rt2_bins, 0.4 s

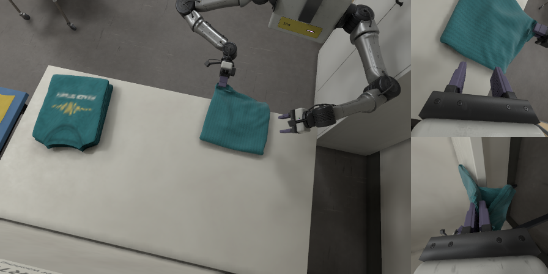R 471 -272 24, 95 11 -30, -30 -5 -95, 5. L 632 45 136, 9 -63 -77, -90 -39 21, 50. Base. Camera 1150 -167 1138, -33 -8 -94, -33 94 3

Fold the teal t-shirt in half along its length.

0 130 137 128 128 128 133 255 128 128 128 128 128 128 119 131 129 124
